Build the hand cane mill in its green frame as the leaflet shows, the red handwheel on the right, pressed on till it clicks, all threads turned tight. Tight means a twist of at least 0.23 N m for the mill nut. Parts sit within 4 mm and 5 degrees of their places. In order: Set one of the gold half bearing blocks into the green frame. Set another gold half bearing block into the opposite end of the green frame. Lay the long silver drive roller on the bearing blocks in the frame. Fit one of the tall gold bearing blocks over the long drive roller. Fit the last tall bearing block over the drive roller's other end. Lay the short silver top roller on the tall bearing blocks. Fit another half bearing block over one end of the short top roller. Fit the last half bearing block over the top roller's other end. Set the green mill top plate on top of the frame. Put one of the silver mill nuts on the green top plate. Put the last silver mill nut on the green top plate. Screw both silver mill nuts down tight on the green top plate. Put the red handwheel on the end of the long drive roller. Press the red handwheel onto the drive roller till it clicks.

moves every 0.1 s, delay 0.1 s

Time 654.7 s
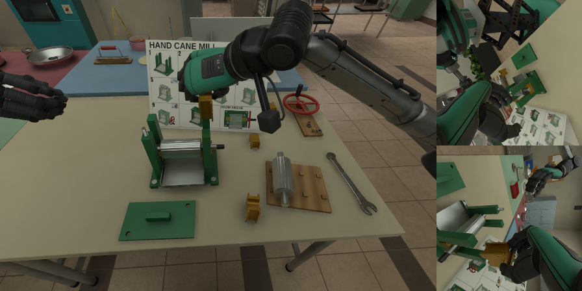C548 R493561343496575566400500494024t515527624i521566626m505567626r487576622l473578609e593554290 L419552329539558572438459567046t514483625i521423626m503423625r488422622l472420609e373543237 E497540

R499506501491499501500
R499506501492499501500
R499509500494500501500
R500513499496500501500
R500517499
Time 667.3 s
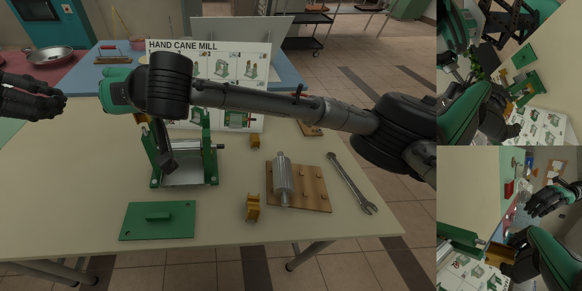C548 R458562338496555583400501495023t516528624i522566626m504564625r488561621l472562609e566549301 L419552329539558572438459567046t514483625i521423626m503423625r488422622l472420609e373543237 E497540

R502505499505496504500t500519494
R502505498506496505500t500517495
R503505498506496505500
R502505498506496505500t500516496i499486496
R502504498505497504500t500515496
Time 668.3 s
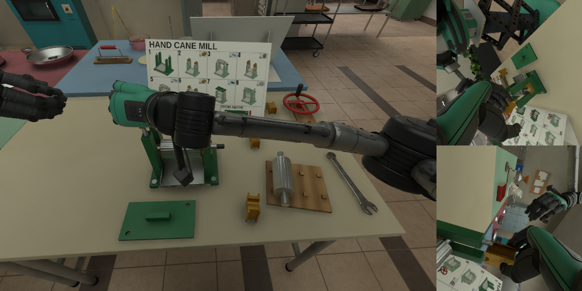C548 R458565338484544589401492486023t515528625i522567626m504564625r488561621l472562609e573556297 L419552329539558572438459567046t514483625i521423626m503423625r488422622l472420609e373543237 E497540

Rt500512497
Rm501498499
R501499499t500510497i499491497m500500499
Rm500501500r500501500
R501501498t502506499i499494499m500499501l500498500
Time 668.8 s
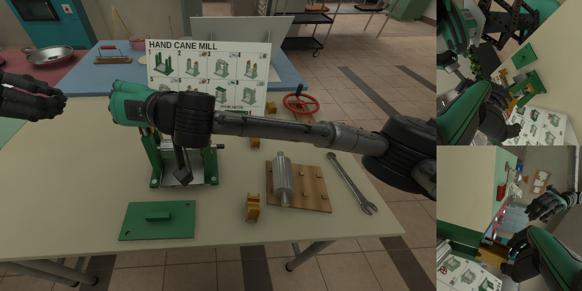C548 R458565338484543589401492486015t515533623i521562625m505562624r488561621l472562609e573556297 L419552329539558572438459567046t514483625i521423626m503423625r488422622l472420609e373543237 E497540

Rt502508498m500498500
Rt502510497i500493498m500497499
Rt502506499i500495499m500498500l500499500
R500501500498500500500t502501500i500497499m500500501r500501501l500499500
R500501501496500500500t501496502i500500501l500498500
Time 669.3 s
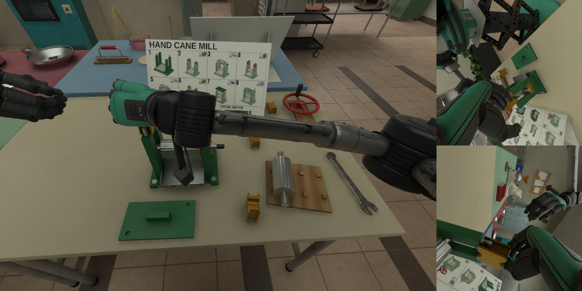C548 R459565338484543589401492486003t514541621i521558624m504560624r488561621l472560609e574556298 L419552329539558572438459567046t514483625i521423626m503423625r488422622l472420609e373543237 E497540

R500501502496500500500
R500501502496500499500t502496502l500498500
R500501502495500499500t502497501
R500501502495500499500m500499500l500498500
R500501501495500500500
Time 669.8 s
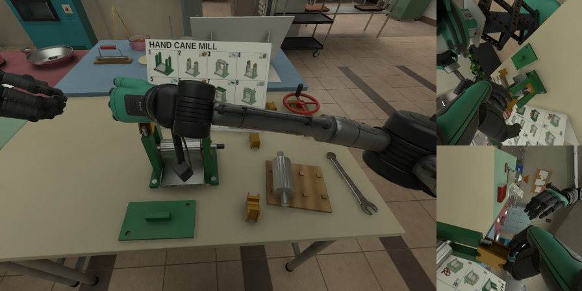C548 R458565339484549586401491486008t513536623i521558625m504561625r488563622l472558609e573554298 L419552329539558572438459567046t514483625i521423626m503423625r488422622l472420609e373543237 E497540

R500501501496500500500
R500501502496500500500t502500500
R500501502496500500500
R500501501495500500500
R500500501495500500500t502500500
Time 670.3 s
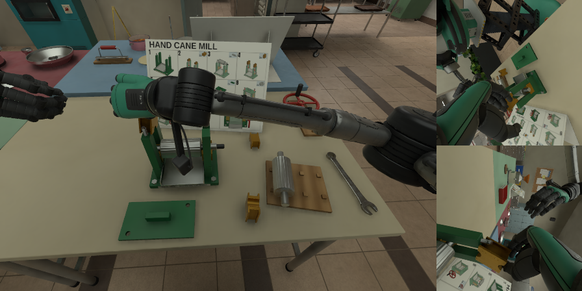C548 R458566340484555582401491487010t513534624i521558625m504560625r488562622l472556609e573553299 L419552329539558572438459567046t514483625i521423626m503423625r488422622l472420609e373543237 E497540

R500500502496500500500
R499500502496500500500
R499500501496500500500t503498500i500504500m500503500r500501500l500510500
R499500501496500500500
R500501502496500500500t503498501i500505501l500507500
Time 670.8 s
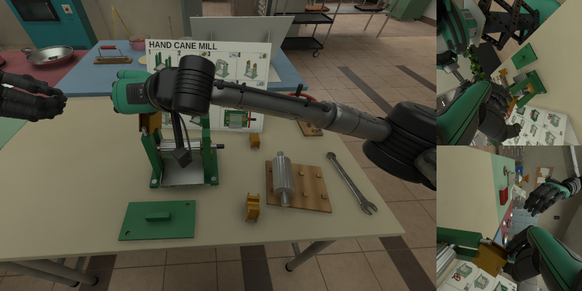C548 R458566340484562577401490488012t512532624i521558625m504560625r488563622l472558609e572551299 L419552329539558572438459567046t514483625i521423626m503423625r488422622l472420609e373543237 E497540

R500501502495500500500l501503500
R500501502495500499500t503500500m500501500
R499501502496500499500t504501500
R499501502496500500500t504502500
R499501502496500500500t504502500
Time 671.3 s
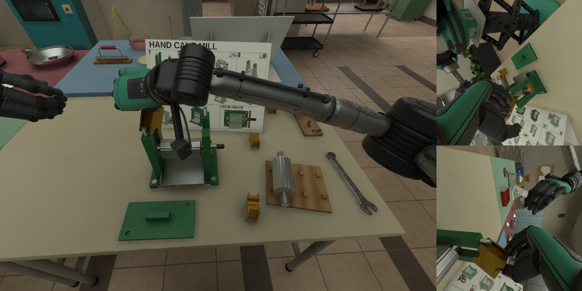C548 R458567341485568572401490488020t513529624i521563626m504563625r488563622l473566609e571550300 L419552329539558572438459567046t514483625i521423626m503423625r488422622l472420609e373543237 E497540

R500501502496500500500t504503500
R500501502496500500500e499495501
R500501502496500500500t504503500
R500502503495501500500
R499502503495501500500
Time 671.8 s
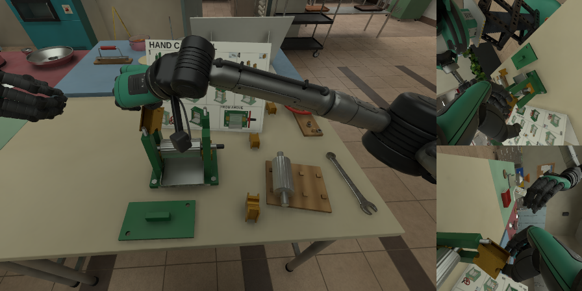C548 R458567342485572567401490489019t515530625i521563626m504563625r488563622l473566609e571548300 L419552329539558572438459567046t514483625i521423626m503423625r488422622l472420609e373543238 E497540

R499502503496500500500
Rt504503499
R499503502499500500500
hold
R499502501
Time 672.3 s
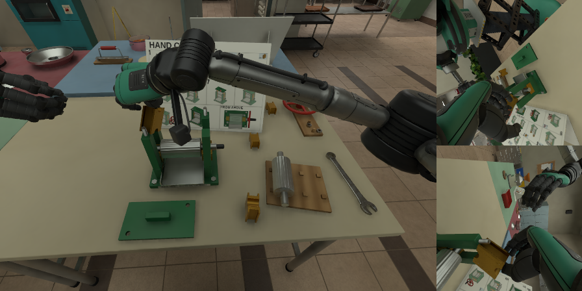C548 R458567343485576563401489490018t515530624i521563626m504563625r488563622l473566609e570548301 L419552329539558572438459567046t514483625i521423626m503423625r488422622l472420609e373543238 E497540

hold
R499502501t503503500 Lr500484500l502495500
Lr500479500l502486497
Lr500481499l501486497
Lr500487499l500487496
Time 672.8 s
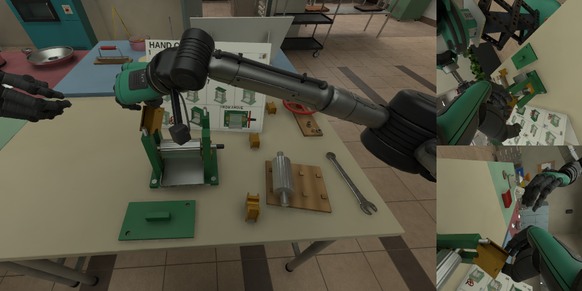C548 R458567343485576563401489490018t516530624i521563626m504563625r488563622l473566609e570548301 L419552329539558572438459567046t514483625i521423626m503423625r487405622l474411608e373543238 E497540

Rt502502500 Lr500491500l499492497
Lr500493500l499493497
Ll499494497
hold
hold
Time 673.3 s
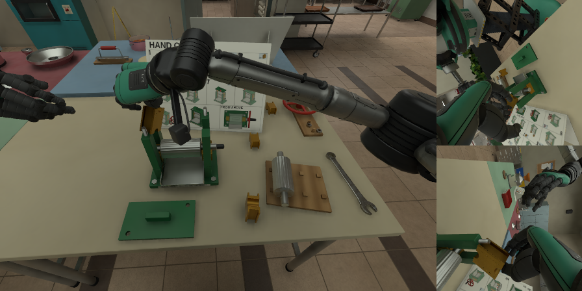C548 R458567343485576563401489490018t515530625i521563626m504563625r488563622l473566609e570548301 L419552329539558572438459567046t514484625i521423626m503423625r487393622l472397603e373543238 E497540

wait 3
L498501501
Rt501503499
hold
hold
Rt502502500
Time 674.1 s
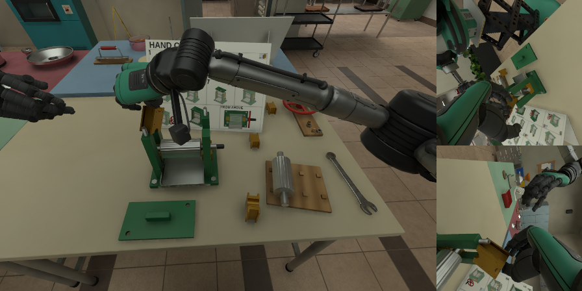C548 R458568343485576563401489490017t515531624i521563626m504563625r488563622l473566609e570548301 L419552329539558572438459567046t514484625i521423626m503423625r487393622l472396602e373543238 E497540

Rt502501500
L503504499
Rt502501500 L508513496499500501500
L517522491499499501500
L527526487499497500500
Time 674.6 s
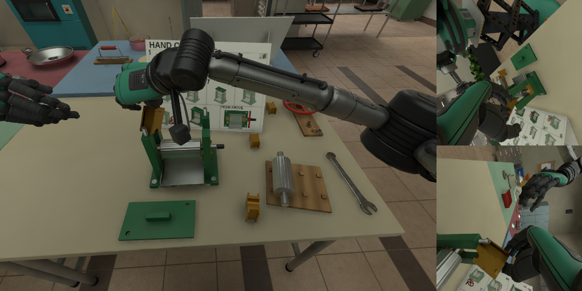C548 R458568343485576563401489490018t515531624i521563626m504563625r488563622l473566609e570548301 L421555328538558572438459567046t514484625i521423626m503423625r487393622l472396602e373542237 E497540

Rt502501500 L535523483501494497500
L540516482503491493500
L541509484505490489500
Rt502500501 L537505489506489488500
L532504495507489487500
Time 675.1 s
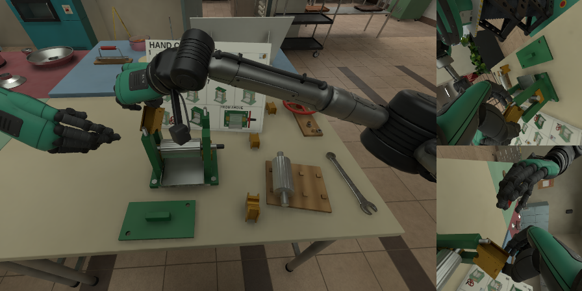C548 R458568343485576563401489490018t515531624i521563626m504563625r488563622l473566609e570548301 L439564321534552578426463557046t514484625i521423626m503423625r487393622l472396602e372525224 E497540

L528505499507489487500
L525506503507489487500
L522508505507489487500
Rt502501500 L520510508507490487500
L518511510507490487500
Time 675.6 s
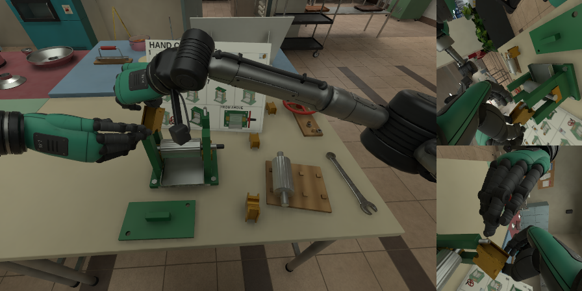C548 R458568343485576563401489490018t515530625i521563626m504563625r488563622l473566609e570548301 L452566322527536589410475537046t514484625i521423626m503423625r487393622l472396602e372522221 E497540

L515510510507491489500
L512508508505493491500
L508505505504495494500
Rt502501499 L504503503
hold
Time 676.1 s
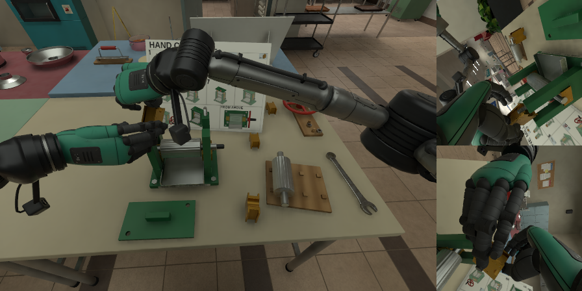C548 R458568343485576563401489490018t515530625i521563626m504563625r488563622l473566609e570548301 L458570325520524595404487524046t514484625i521423626m503423625r487393622l472396602e371531225 E497540

hold
hold
hold
hold
L500499500
hold
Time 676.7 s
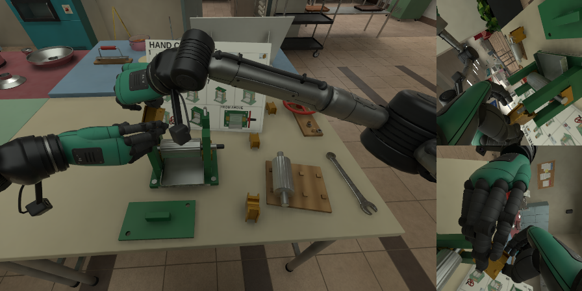C548 R458568343485576563401489490019t515530624i521563626m504563625r488563622l473566609e570548301 L458570326520523595404487524046t514484625i521423626m503423625r487393622l472396602e371532226 E497540

hold
Rt503502500 L500500499
hold
hold
L502501506499501501500
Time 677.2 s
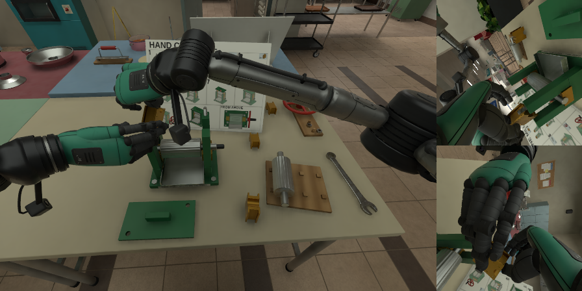C548 R458568343485576563401489490019t515530624i521563626m504563625r488563622l473566609e570548301 L458570325520523595404487524046t514484625i521423626m503423625r487393622l472396602e371532225 E497540

L504503512
L505505517499500502500
Rt502503501 L505505519500499502500
L505505521500499503500e506537517
L505506521499500503500e508537517
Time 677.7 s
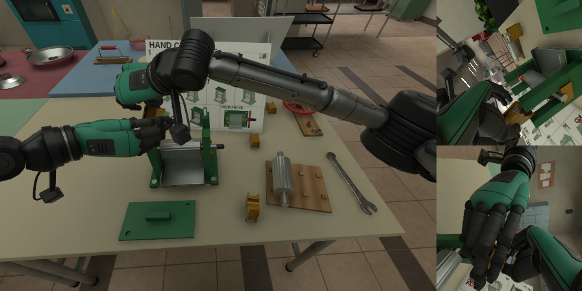C548 R458568343485576563401489490018t515530625i521563626m504563625r488563622l473566609e570548301 L460572332520525595404485524046t514484625i521423626m503423625r487393622l472396602e372542231 E497540

L504505518499500503500
L503502510
Rt502501499 L501501503
hold
Rt502500499
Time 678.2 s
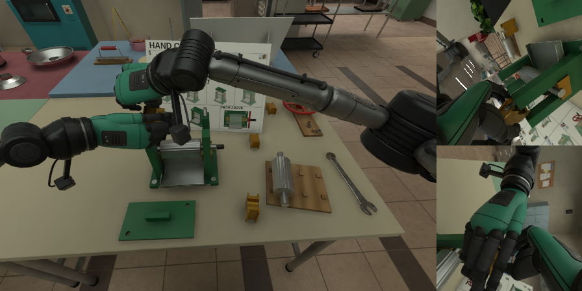C548 R458568343485576563401489490017t515531625i521563626m504563625r488563622l473566609e570548301 L461574338519526595405482524046t514484625i521423626m503423625r487393622l472396602e375553237 E497540

hold
Li500504500m501504501
Lt502485500i501511501m500511502
Rt503502500 Lt503480500m500511502
Li500511501m500513500
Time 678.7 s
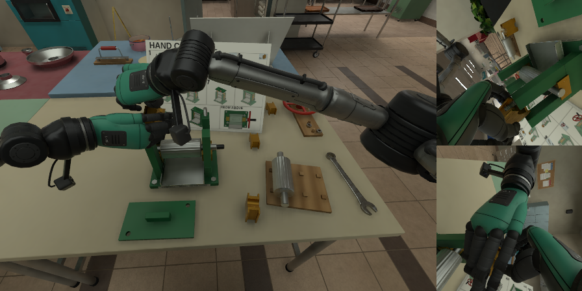C548 R458568343485576563401489490019t515530624i521563626m504563625r488563622l473566609e570548301 L461574338519526595405482524033t515477625i522429626m504429626r487393622l472396602e375553236 E497540

Lt502486499i499512499m500511499
Lt503477495i499515497m501516496
Lt504468490i499518495m501516495
Lt504466489m501515495
Lt503464488
Lt503462487
Lt502460486
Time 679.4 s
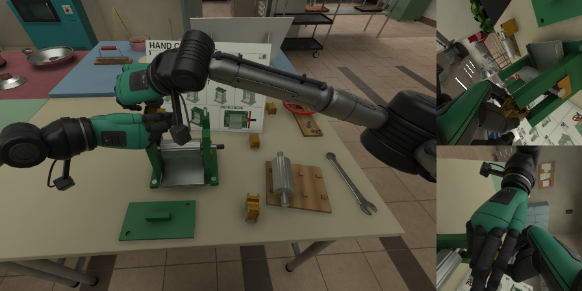C548 R458568343485576563401489490019t515530624i521563626m504563625r488563622l473566609e570548301 L461573338519526595405482524023t516473627i522435628m504435629r487393622l472396602e375553236 E497540

hold
hold
Rt503503500
R501497502t503498500i500504499m500505500r500505500l500504500
R504489507t503491500i500510499m500510500r500511500l500510500
R507479509499500500500t502483500i500515500m500515501r500515500l500514500
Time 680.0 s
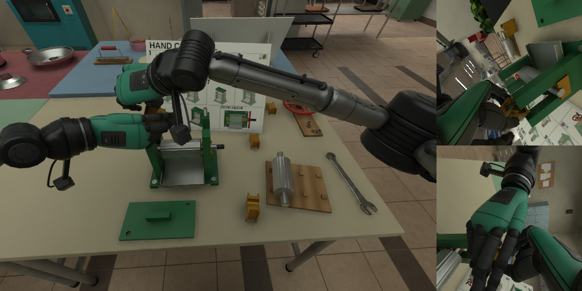C548 R458568343485576563401489490020t515529625i521564626m504564625r488564622l473567609e570548301 L461574338519526595405482524023t516472627i522434628m504434629r487393622l472396602e375553236 E497540

R511469504497501498500t499482499i500515500m500515500r500513500l500513500
R516463495494502497500t498489500r500510500
R524460485490502496500t498496500l500505500
R533465480487503495500m500501500
R542476479486504495500
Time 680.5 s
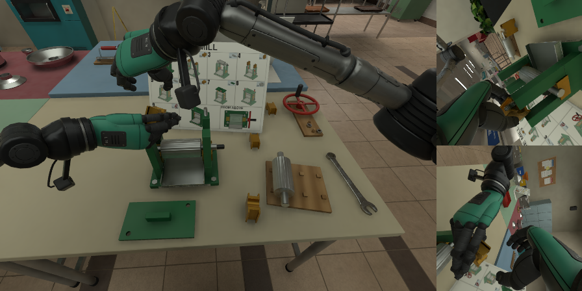C548 R465553343489581557401492492056t516511624i521582625m504582625r488582622l473583610e573540301 L461574338519526595405482524023t515470627i522433628m504432629r487393622l472396602e375553236 E497540

R548490481485504495500
R552503483486504496500e535499487
R552513484487504496500e539504483
R551521484488504497500e540509479
R548525483489504498500e538512476
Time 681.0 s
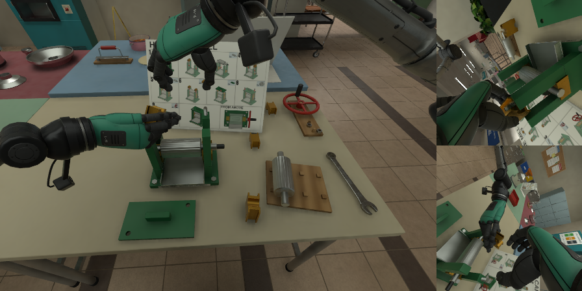C548 R488549332497593538400497500056t515511625i521582625m504582625r488583622l473585610e588537296 L461573338519526595405482524023t515470627i522433628m504432629r487393622l472396602e375553236 E497540

R547528482490504499500e538513472
R545530481490503499500e537512469
R544532480491503499500e536510465
R542533478492503499500e535507461
R540533475492503499500
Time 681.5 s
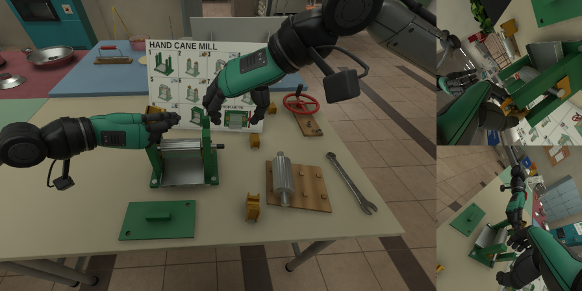C548 R511563322501598522400500505056t515511625i521582625m504582625r488583622l473585610e607543281 L461573338519526595405482524023t515470627i522433628m504432629r487393622l472396602e375553236 E497540

R539533473492502500500
R537532473492502500500
R533529474493502500500
R526524478495502500500
R519517484497501500500
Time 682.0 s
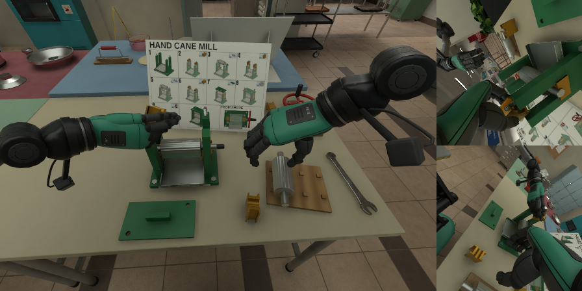C548 R530579309501599510400500510056t515511625i521582625m504582625r488583622l473585610e622542258 L461574338519526595405482524023t515470627i522433628m504432629r487393622l472396602e375553236 E497540

R510508492
R503502497499500500500
hold
hold
R500500501
hold
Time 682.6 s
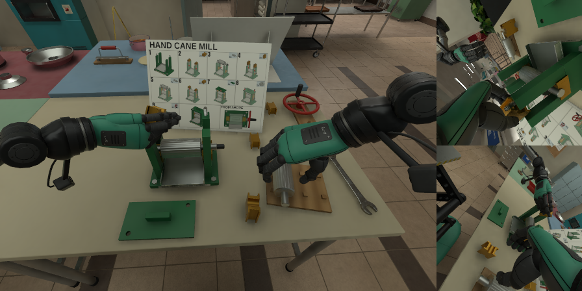C548 R535583304501600507401500511056t515511625i521582625m504582625r488583622l473585610e625540251 L461573338519526595405482524023t515470627i522433628m504432629r487393622l472396602e375553236 E497540

L500496502
L500487503
L502476504502500499500
L507466504505499498500
L514466502508497497500
L524472500512495495500
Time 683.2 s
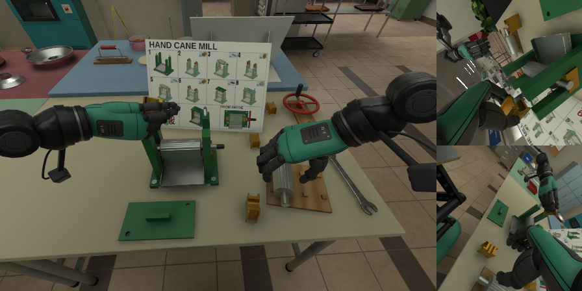C548 R535583304501600507401500511056t515511625i521582625m504582625r488583622l473585610e625540250 L462566339519524595404482523023t518470627i522432628m504433629r487393622l472396602e375553237 E497540

L531481499516495493500
L534489498518495492500
L533496499519494492500
L533502499519493492500
L533508499518493492500
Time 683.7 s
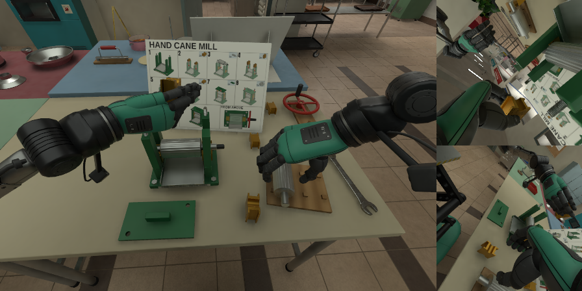C548 R535583304501600507401501511056t515511625i521582625m504582625r488583622l473585610e625540250 L476557340511497599401488511023t519469627i522431628m504433629r487393622l472396602e385574241 E497540

L533514499518494493500
L531518499517495494500
L526518499514495495500
L519514499510497496500
L510507499
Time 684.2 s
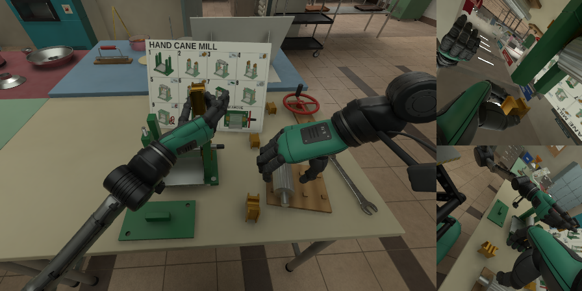C548 R535583304501600507401500511056t515511625i521582625m504582625r488583622l473585610e625540251 L490562340499468595400499499023t519469627i522431628m504433629r487393622l472396602e415601232 E497540

hold
L499499499500500500500
hold
hold
L500500500500499502500
